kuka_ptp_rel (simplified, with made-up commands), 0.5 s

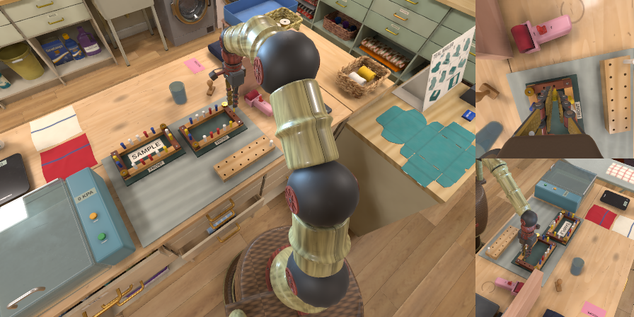R joints -3 31 23 67 0 60 78, 731 37 131, -1 0 -100, -97 -25 1, 11. Torso joints 246. Camera 47 178 841, 49 -11 -86, -22 -97 0

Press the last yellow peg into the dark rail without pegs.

PTP_REL {A1 -0.06, A2 1.23, A3 0.59, A4 -0.30, A5 0.00, A6 -1.54, A7 0.05}
GRIP(0.5)
